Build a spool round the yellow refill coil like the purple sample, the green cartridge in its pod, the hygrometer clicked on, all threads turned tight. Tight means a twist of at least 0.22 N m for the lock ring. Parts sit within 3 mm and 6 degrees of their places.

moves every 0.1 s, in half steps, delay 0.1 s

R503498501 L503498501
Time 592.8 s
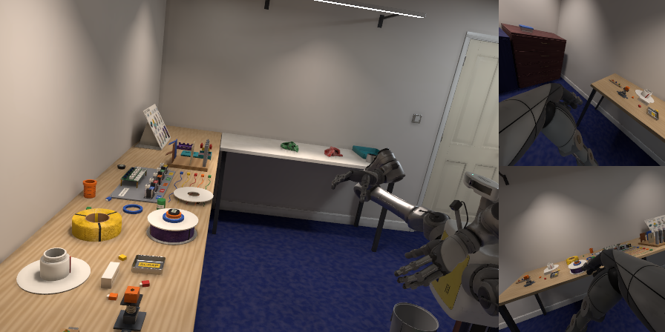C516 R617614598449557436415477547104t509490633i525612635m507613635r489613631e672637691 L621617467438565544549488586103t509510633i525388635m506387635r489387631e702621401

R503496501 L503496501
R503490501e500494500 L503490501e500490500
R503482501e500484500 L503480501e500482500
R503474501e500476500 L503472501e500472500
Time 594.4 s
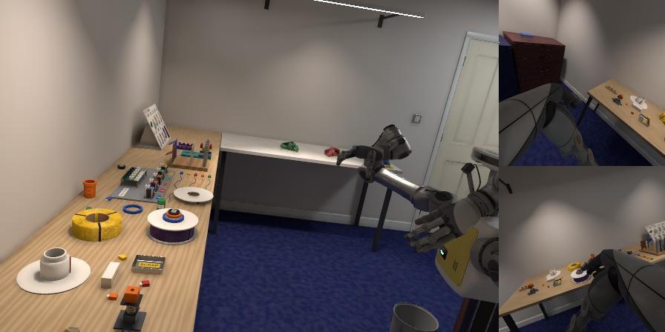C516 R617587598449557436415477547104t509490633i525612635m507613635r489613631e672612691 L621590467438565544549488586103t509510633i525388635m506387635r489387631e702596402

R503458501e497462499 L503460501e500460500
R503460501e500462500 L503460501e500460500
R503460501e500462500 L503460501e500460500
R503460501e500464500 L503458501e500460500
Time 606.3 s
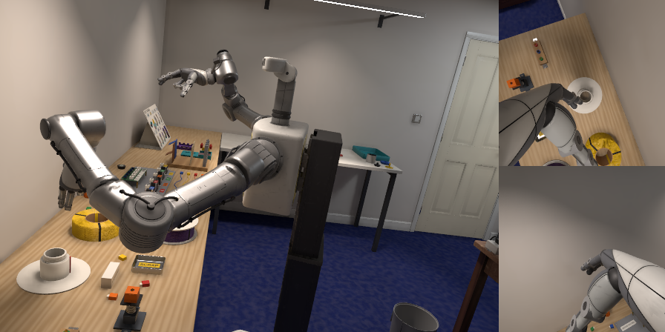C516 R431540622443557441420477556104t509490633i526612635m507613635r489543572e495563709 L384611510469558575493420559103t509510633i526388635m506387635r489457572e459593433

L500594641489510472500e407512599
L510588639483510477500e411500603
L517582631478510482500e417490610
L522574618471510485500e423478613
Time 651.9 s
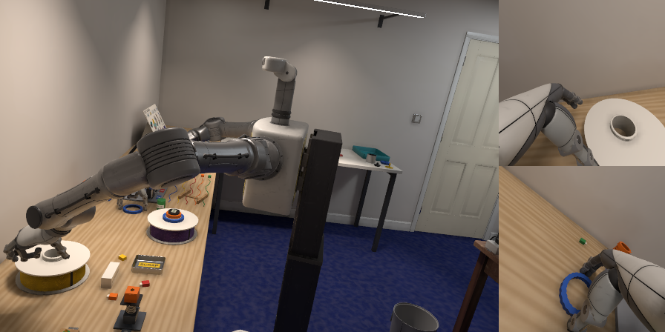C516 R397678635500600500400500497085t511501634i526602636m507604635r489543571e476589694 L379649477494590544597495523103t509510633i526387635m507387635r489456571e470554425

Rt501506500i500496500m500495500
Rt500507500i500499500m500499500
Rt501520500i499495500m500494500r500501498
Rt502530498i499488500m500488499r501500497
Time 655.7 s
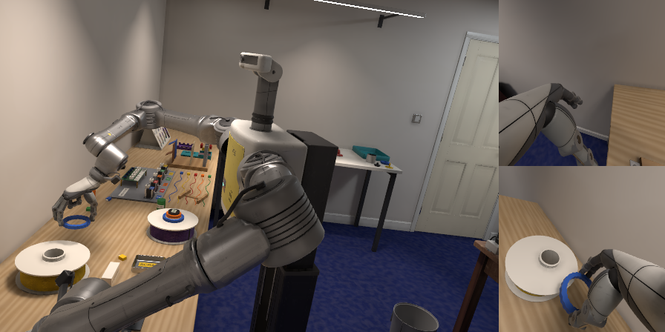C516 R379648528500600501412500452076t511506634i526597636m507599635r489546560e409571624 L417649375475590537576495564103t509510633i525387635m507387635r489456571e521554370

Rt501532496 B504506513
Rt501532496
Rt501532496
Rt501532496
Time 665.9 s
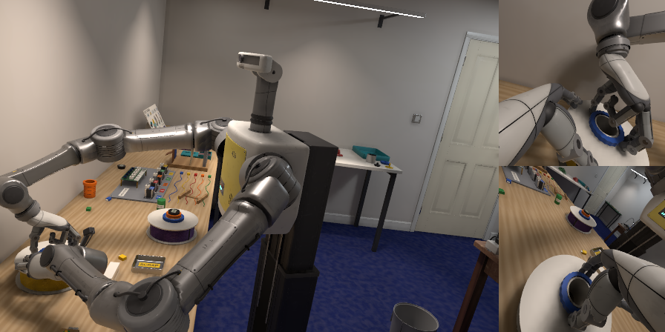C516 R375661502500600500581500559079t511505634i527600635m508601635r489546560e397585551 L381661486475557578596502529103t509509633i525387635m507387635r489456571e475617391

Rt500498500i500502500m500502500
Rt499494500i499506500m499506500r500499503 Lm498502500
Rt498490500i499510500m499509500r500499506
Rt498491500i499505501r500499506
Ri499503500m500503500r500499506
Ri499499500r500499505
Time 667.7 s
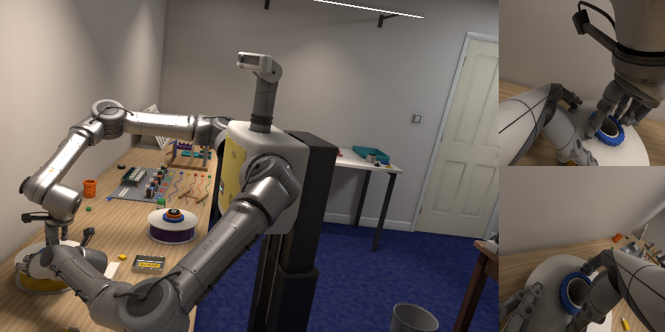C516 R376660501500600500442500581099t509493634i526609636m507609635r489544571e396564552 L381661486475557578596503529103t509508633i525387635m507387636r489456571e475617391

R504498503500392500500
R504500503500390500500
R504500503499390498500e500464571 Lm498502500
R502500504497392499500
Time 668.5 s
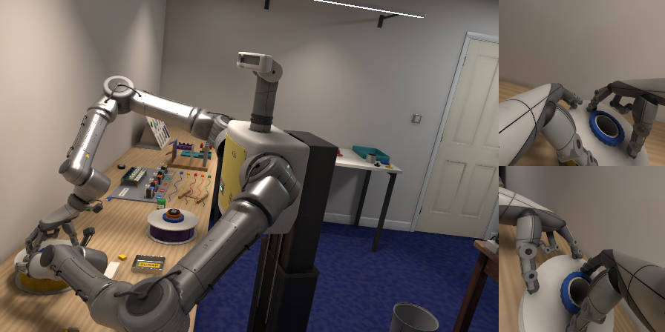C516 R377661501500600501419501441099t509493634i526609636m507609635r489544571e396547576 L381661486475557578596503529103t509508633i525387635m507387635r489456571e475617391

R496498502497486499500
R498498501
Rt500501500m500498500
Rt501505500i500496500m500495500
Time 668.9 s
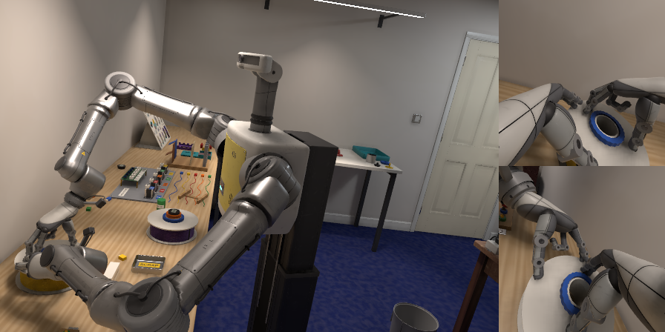C516 R377661501500600500432500426099t509493634i526609636m507609635r489544571e397545577 L381661486475557578596503529103t509508633i525387635m507387635r489456571e475617391

Rt501508500i500492500m500492500
Rt502510500i500490500m500490500
Rt502510500i500490499m500489500
Rt501504500i500492500m500495500
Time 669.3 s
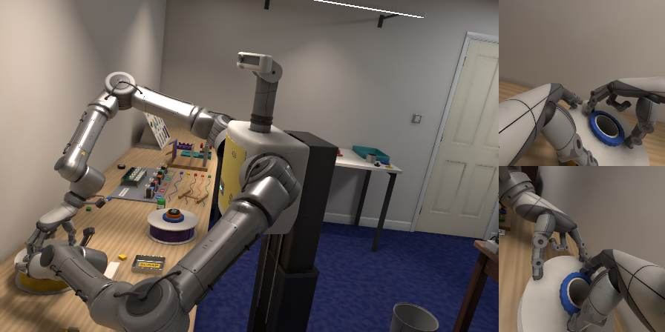C516 R377661501500600500432500427083t511501634i526601636m507601635r489544571e397545577 L381661486475557578596503529103t509508633i525387635m507387635r489456571e475617391

Rt500504500i500501500m500498500
Rt501516501i499496501m500493500r500500498
Rt501527499i499490501m500488499r500500497
Rt502531497i499486500m500485498r500500497
R502500499500504500500t501530497i499486500m500484498r500500497 Lm499501500
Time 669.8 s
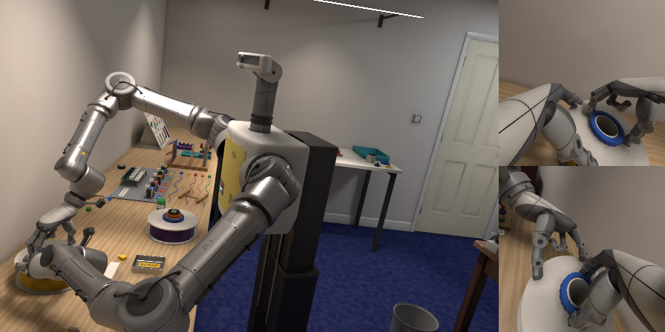C516 R377661501500600500432500427077t511505634i526598636m507599635r489544569e397545577 L381661486475557578596503529103t509508633i525387635m507387635r489456571e475617391

R502500499500524500500t501530497i499486500r500500497
R502500499500552500500t501530497r500500497e493528494
R500500500500580500500t501530497r500501497
R499500498501600502500t501530497r500501497e491538447
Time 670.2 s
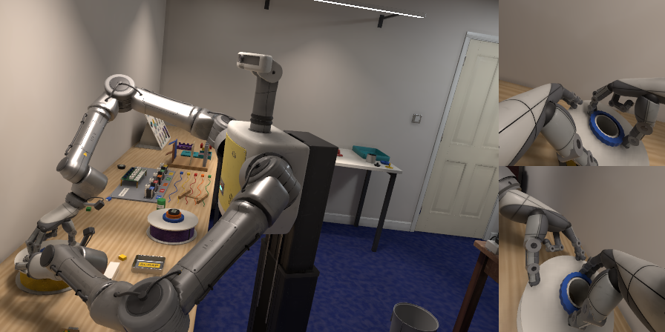C516 R376661501501600500420500441076t511506634i526597636m507598635r489544565e396548577 L381661486475557578596503529103t509508633i525387635m507387635r489456571e475617391

R499500498503610501500t501530497r500501497
R497500499503612501500t501530497
R498500501502612499500t501530497r500501498
R499500503500612500500t501530497
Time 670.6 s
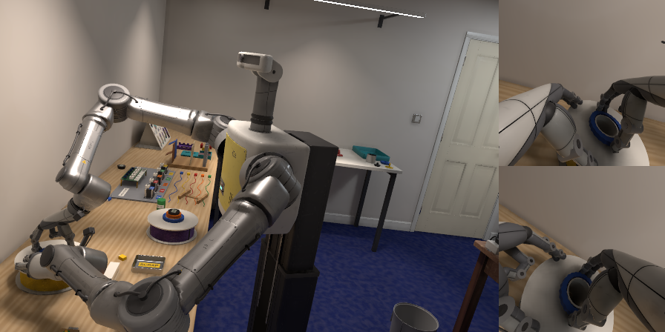C516 R376661501500600499401500513076t511505634i526597636m507598635r489545562e395555565 L381661486475557578596502529103t509508633i525387635m507387635r489456571e475616391

R499500503500612500500t501530497r500501499
R499500503502612499500t501531497
R499500503502610499500t502531497
R500500504502610499500t501530497
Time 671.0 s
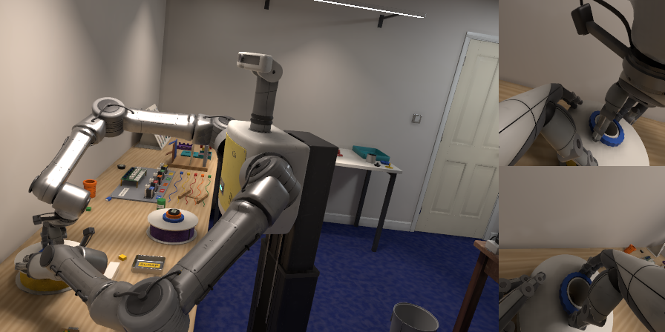C516 R376661501500600499441500581076t511505634i526597636m507598635r489546560e396566553 L381661486475557578596502529103t509508633i525387635m507387635r489456571e475616391

R500500504500612500500t501530497
R502500504500612500500t502530497
R503500505500610500500t501530497
R503500505497608499500t501530497
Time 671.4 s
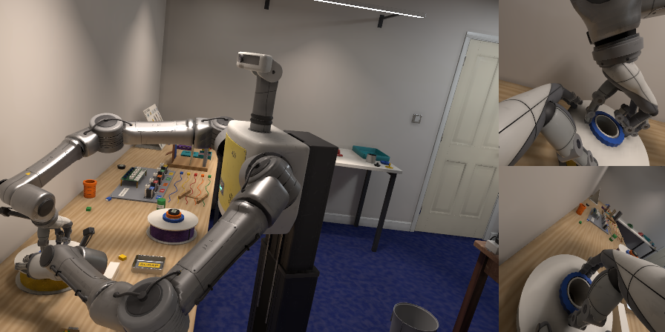C516 R376661501500600500519500598076t511505634i526597636m507598635r489546560e397577548 L381661486475557578596502529103t509508633i525387635m507387635r489456571e475617391

R503498505497594499500t502530497
R504498503500574500500t502530497
R504498503500542500500t502530497
Rt502530497 Lm498502501
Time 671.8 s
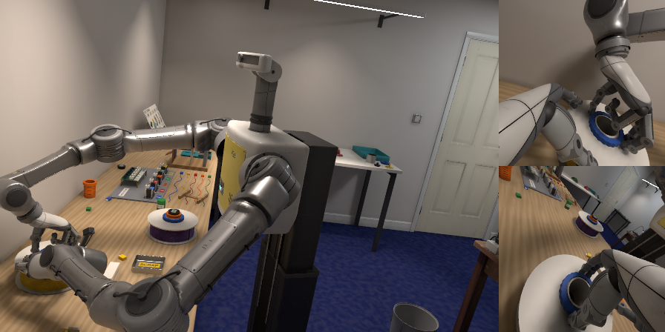C516 R376661502500600501577500564076t511505634i526597636m507598635r489546560e398586551 L381661486475557578596502529103t509508633i525387635m507387635r489456571e475616391

R504498503498502501500t502530497
Rt502530497
Rt502530497
Rt502531497
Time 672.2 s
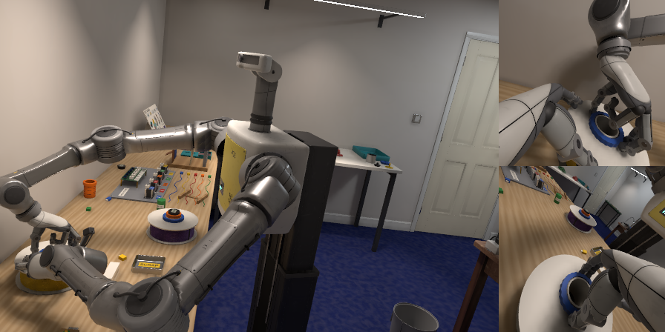C516 R376661502500600500581500558076t511505634i526597636m507598635r489546560e397586552 L381661486475557578596503529103t509508633i525387635m507387636r489456571e475617391

Rt502531497i498487500 Lm498501500
Rt502531497
Rt502531497
Rt502531497
Rt502531497
Rt502531497
Rt502531497
Rt502531497
Rt502531497
Rt502531497
Rt502531497
Rt502531497
Rt502531497
Rt502531497
Rt502531497
Rt502531497 Lm497501500
Rt502531497
Rt502531497
Rt502531497 Lm498501500
Rt502531497
Rt502531497
Rt502531497
Rt502531497
Rt502531497
Rt502531497
Rt502531497
Rt502531497
Rt502531497
Rt502531497
Rt502531497
Rt502531497 Lm499501501
Rt503531497
Rt501516500i499494500m500492500
Rt500499500i500499500m500499500
Ri500501500m500501500
Lm498501500
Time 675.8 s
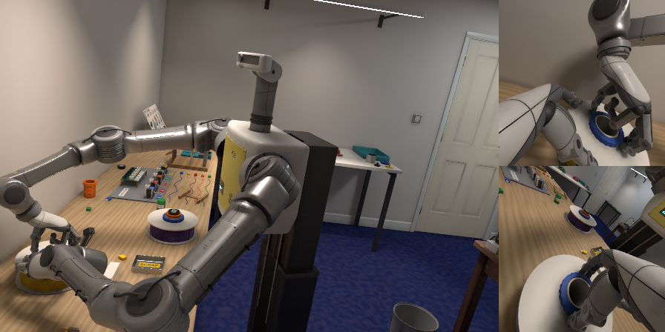C516 R376661502500600500581500558079t511503634i526597636m507598635r489546560e397586552 L381661486475557578596503529103t509508633i525387635m507387636r489456571e475617391

Rt500501500i500501500m500501500
Rt500500501i500502500m500502500
Rt499496500i500505500m500505500r500500501
Rt499492500i500509500m500508500r500498505
Rt499492499i499509500m500508500r500499506
Ri499505500r500499506
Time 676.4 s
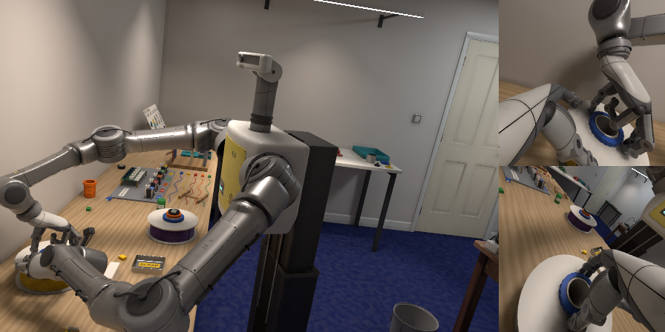C516 R376661502500600500581500559090t510498634i526604636m507604635r489546562e397586553 L381661486475557578596503529103t509508633i525387635m507387635r489456571e475617391

Rr500499506
Lm498501500
R501498502500486500500r500499503
R500498500500460500500
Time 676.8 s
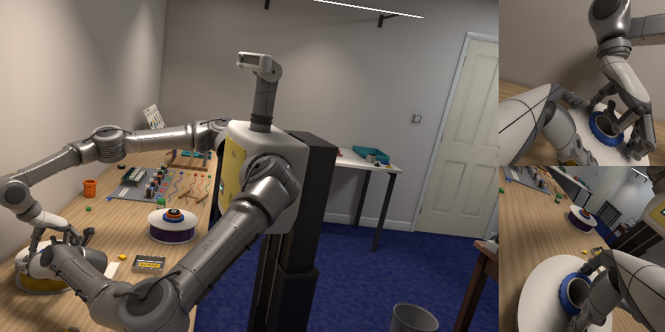C516 R376661502500600500581500559100t509493633i525609636m507609635r489544569e397586553 L381661486475557578596503529103t509508633i525387635m507387635r489456571e475617391

R502496499500430500500
R502496499500406500500
R502496499501394502500
R502496499501390502500
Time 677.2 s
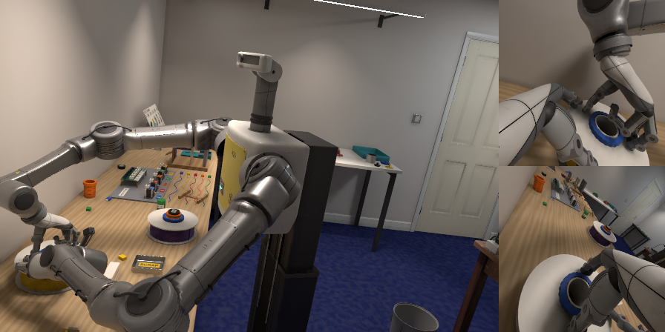C516 R376661502500600499546501589100t509493633i525609636m507609635r489543571e397581549 L381661486475557578596503529103t509508633i525387635m507387635r489456571e475617391

R503496501501390502500
R503496501502390499500e494444511
R503496501502390499500
R503498501500392500500
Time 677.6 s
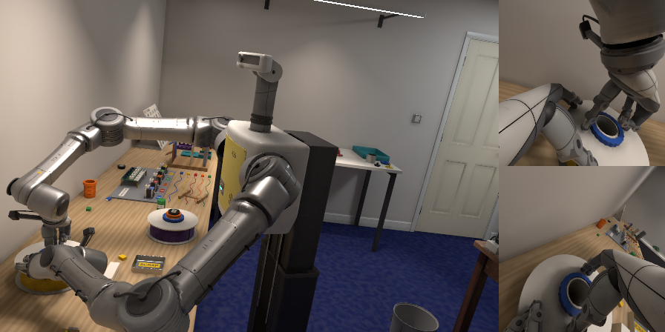C516 R376661501500600500467500594100t509493633i525609636m507609635r489543571e396569551 L381661486475557578596503529103t509508633i525387635m507387635r489456571e475616391

R503498501498392501500
R503498501498392501500
R503498501500392500500
R505500502500390500500
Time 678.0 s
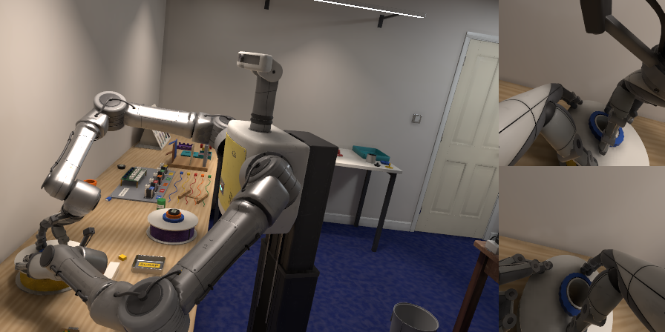C516 R376661501500600500409500541100t509493633i525609636m507609635r489543571e395559560 L381661486475557578596503529103t509508633i525387635m507387635r489456571e475616391

R504500503498390501500e503466572
R502500504497392499500
R502500504497402499500
R499500503497418499500
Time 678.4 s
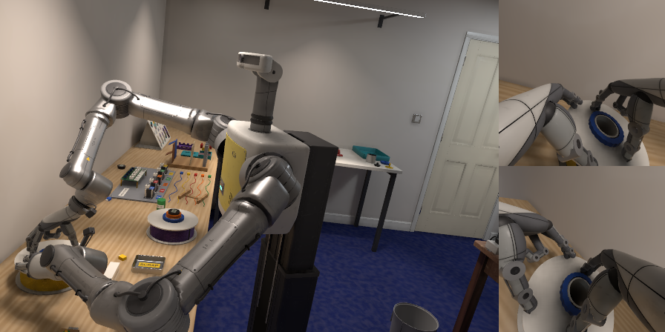C516 R377661501500600501408500462100t509493633i525609636m507609635r489543571e396551574 L381661486475557578596503529103t509508633i525387635m507387635r489456571e475617391

R499500503497446499500
R498498501497476499500
hold
hold
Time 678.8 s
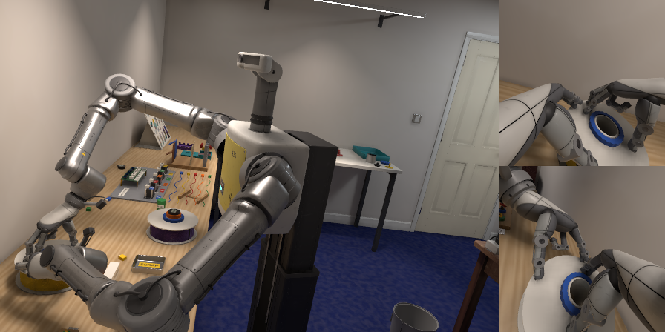C516 R377661501500600500432500427100t509493633i525609636m507609635r489543571e397547579 L381661486475557578596503529103t509508633i525387635m507387635r489456571e475616391

Rt501505500i500498499m499496500
Rt501508501i500494500m499493500
Rt502511500i500492499m500490500
Rt502511500i500490500m500490500 Lm499502500
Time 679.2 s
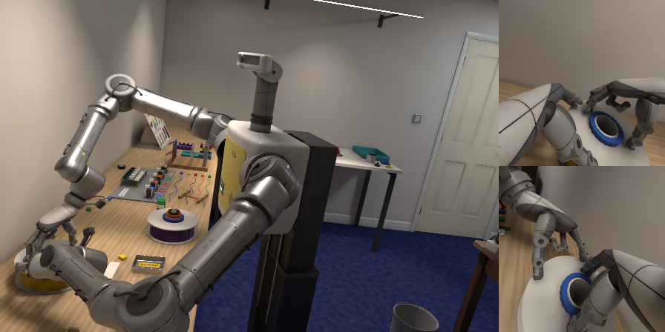C516 R377661501500600500432500427092t510498634i525606635m507605635r489543571e397547579 L381661486475557578596503529103t509508633i525387635m507387635r489456571e475616391

Rt501504500i500490500m500495500
Rt500499500i500495500m500501500
Rt501512501m500495500r500500499
Rt502525499i499491500m500490499r500500497
Rt502534497i499486501m500485499
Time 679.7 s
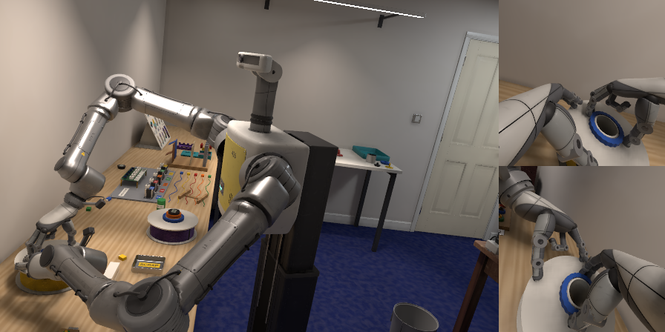C516 R377661501500600500432500427078t511504634i526597635m507599635r489543571e397547579 L381661486475557578596502529103t509508633i525387635m507387635r489456571e475616391

Rt502532496i499485500r500500497
R500498500500514500500t502532496m500484498r500500497
R500498500500538500500t502531496i499485500r500500497e496518495 Lm498501501
R500500500500566500500t502532497r500500497
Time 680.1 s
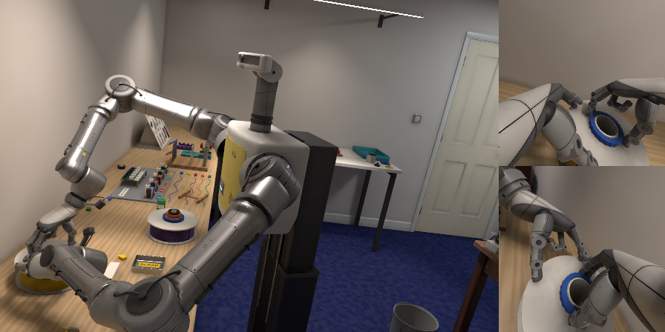C516 R377661501500600500426500433076t511506634i526597635m507599635r489543566e397547579 L381661486475557578596502529103t509508633i525387635m507387635r489456571e475616391

R499500498502588499500t502532497i498485500r500501497e491534458
R499500498502602499500t502532497r500501497
R500500500503606501500t502532497r500501497
R500500500503606501500t502532497r500501498 Lm499501500
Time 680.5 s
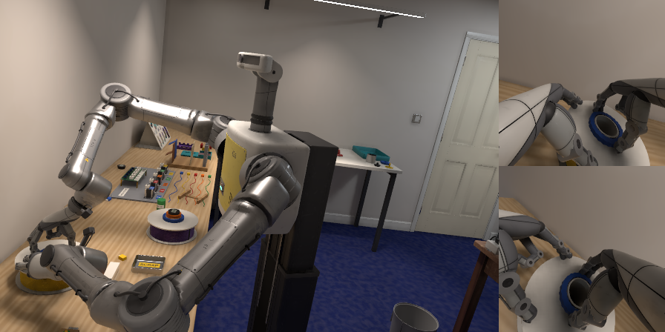C516 R376661501500600499400500491076t511505634i526597635m508598635r489544563e395554572 L381661486475557578596502529103t509508633i525387635m507387636r489456571e475616391

R499500503502606499500t502532497m499485499
R499498503502606499500t503532497r500502499
R499498503502606499500t503533497
R502498504499606498500t503533497
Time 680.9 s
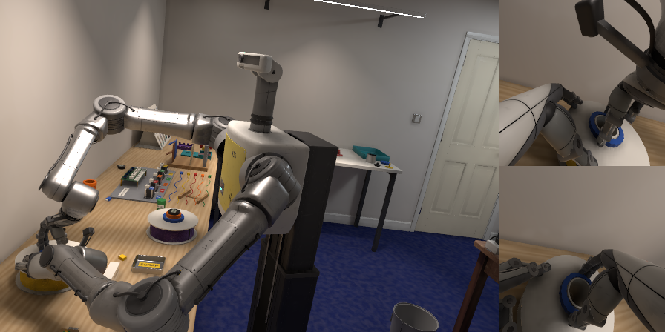C516 R376661501500600500423500564076t511506634i526597636m507598635r489546561e395563558 L381661486475557578596502529103t509508633i525387635m507388636r489456571e475616391

R502498504499606498500t503532496
R502498504500606500500t503532496
R502498504500604500500t503532496
R502498504497604499500t503531496
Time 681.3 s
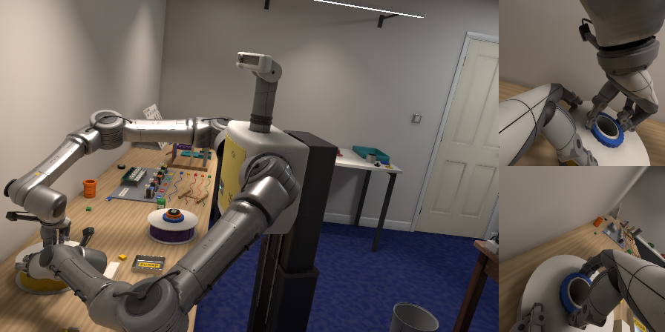C516 R376661501500600500481499598076t511506634i526597636m508599635r489547560e396573550 L381661486475557578596502529103t509508633i525387635m507388636r489456571e475616391

R503498505497606499500t503531496e505530487 Lm498500500
R502498504498596501500t503531497
R501498502498578501500t503531497
R502498504498560501500t503531497
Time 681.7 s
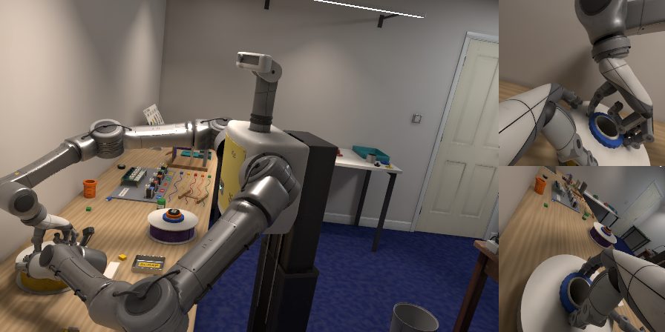C516 R376661502500600501559499581076t511506634i527597636m508599635r489547560e398581548 L381661486475557578596502529103t509508633i525387635m507388635r489456571e475616391

R501496502498542501500t503531497
R500496500498528501500t503531497m498483498
R500498500498520501500t504531497i496484500
R500496500498514501500t504530497
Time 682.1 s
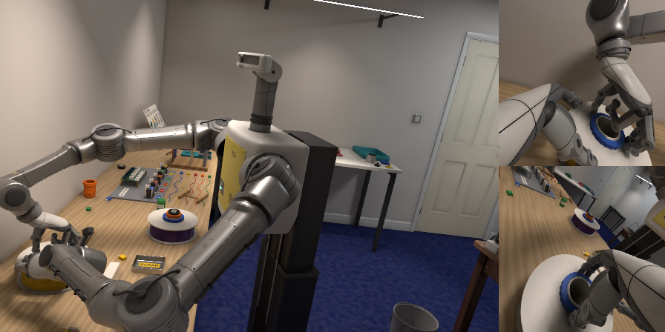C516 R376661502501600501578499563076t511507634i528598636m509600636r489547560e397584551 L381661485475558578596502529101t510505634i525387635m507387635r489456571e475616391

Rt504530497
hold
hold
hold
hold
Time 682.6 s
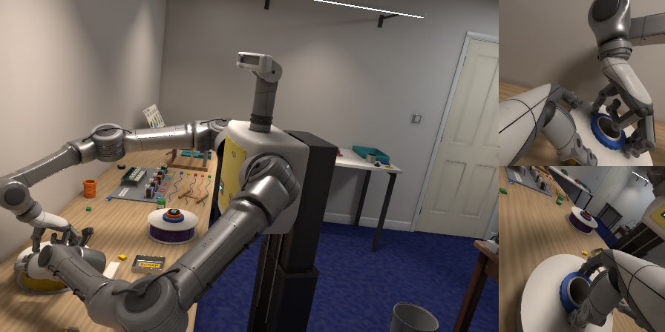C516 R376661502501600500580499560076t511507634i528598636m509600636r489547560e397585552 L381661485476558578596502528100t510504634i525387635m506387635r489456571e475615390

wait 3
Lm500500499
hold
hold
Rt506529497i495482500m497482498 Lm500500501
Rt507529497
Rt507529497
Rt507529497
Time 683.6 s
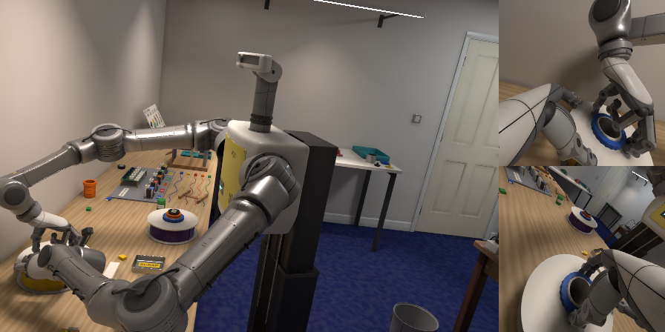C516 R376661502501600500580499560076t511507634i527598636m508600636r489547560e397585552 L381661485476558578596502528099t510503634i525387635m507387635r489456571e475615390

Rt507529497
Rt507530497
Rt507530497 Lm500501500
Rt507530497
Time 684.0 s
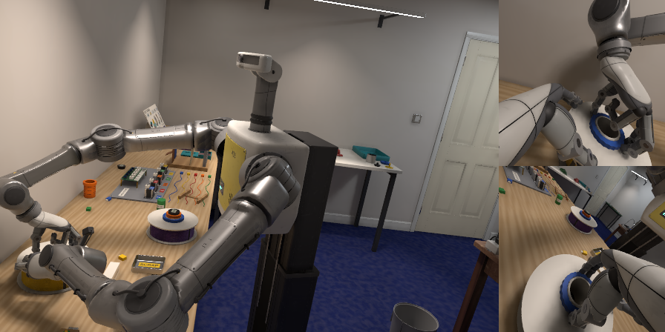C516 R376661502501600500580499559076t511507634i526598636m507600636r489547560e397585552 L381661485475558578596502529101t510504634i525387635m507387635r489456571e475616391

Rt507530497
Rt507530497
Rt507530497
Rt507530497
Rt507530497
Rt507530497
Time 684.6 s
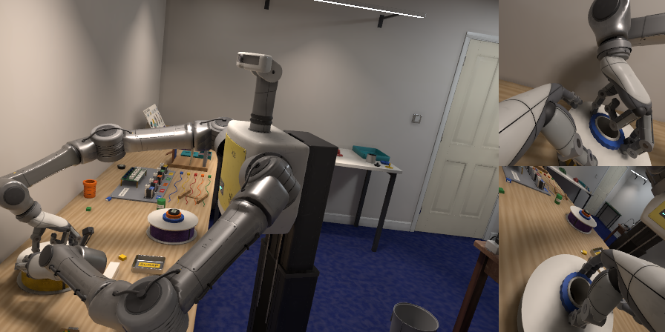C516 R376661502501600500581499559076t511507634i526598636m507600636r489547560e397585552 L381661485476557578596502529101t510505633i525387635m507387635r489456571e475616391

Rt507530497 Lm499501500
Rt507530497
Rt507530497
Rt507530497
Rt507530497
Rt507530497
Rt507530497
Rt507530497
Rt507530497
Rt507530497
Rt507530497 Lm499501500
Rt507530497
Rt507530497m500482498
Rt507530497
Rt506530497
Rt506530497
Rt506530497
Rt506530497
Rt506530497
hold
hold
hold
Lm499500500
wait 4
Rt504520499i498488500m500488499
Rt501505500i500497500m500497500
Rt500499500i500501500m500501500
hold
Ri499501500 Lm499500501
Rt500499500m500501500
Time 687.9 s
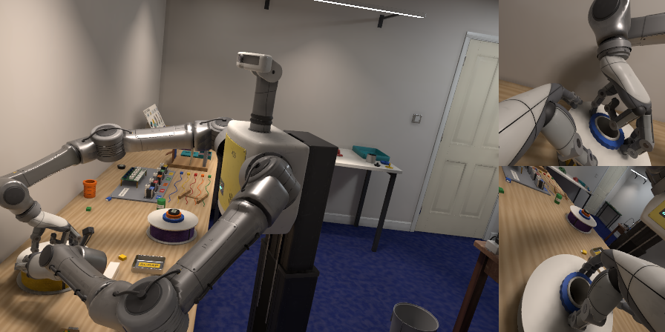C516 R376661502501600500581500559080t511505634i526601635m507602636r489547560e397585552 L381661485475557578596502529101t510505633i525387635m507387635r489456571e475616391

Rt499497500i499503500m500503500
Rt499491500i500508500m500507500r500498504
Rt499491500i500509500m499507500r500499506
Ri500504500m499504500r500499506
Ri500499500m500500499r500499506 L501504502
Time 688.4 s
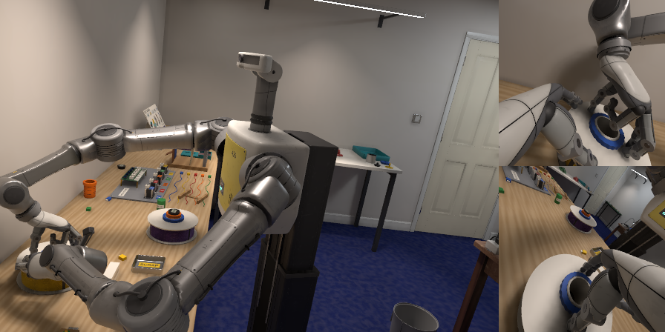C516 R376661502500600500581500559096t510497634i526609635m507609636r489545564e397585552 L381661485475557578596502529101t510505633i525387635m507387636r489456571e475616391

R502494504i500497500m500498500r500498505 L503496501m499501499
R501486506501500502500i500498500m500497500 L505488496
R500478513500498504500m500498500 L509478481t500502500
R500474524501494506500r500500501 L513472465t499504500m501499500
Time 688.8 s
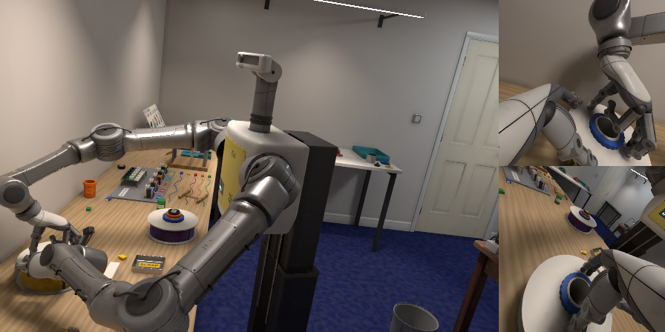C516 R376660502500600500581500559096t509495634i526607636m507608635r489543570e397584552 L381660485475558578596502529101t510505633i525387635m506388635r489456571e476616390

R497472541501490511500 L517476452t499504500
R493474556502486514500t500501500i500498500m500498500 L519484447
R487478572504484518500t501504500i500495500m500494500 L517492457t500501500
R486480584505480520500t501508500i500492500m500491500 L511496471
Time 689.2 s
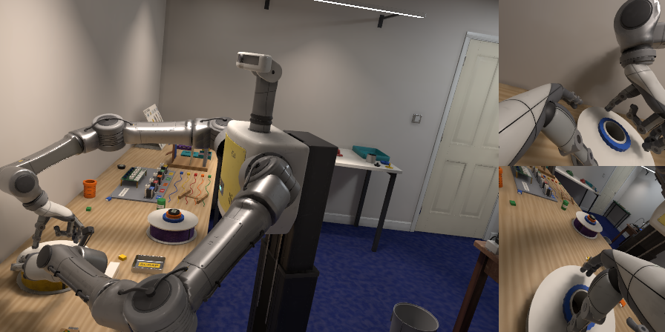C516 R374655510492600500576506564095t510495634i526606636m507606635r489543571e395577562 L384656475474558578596503529103t509510633i525387635m507387635r489456571e480609383

R484484594507478523500t502510500i500490500m500495500 L505498487
R484486598509478524500t501508500i500496500m500495500
R484488598511478524500t500503500i500496500m500496500
R484490598511478524500i500499500m500498500
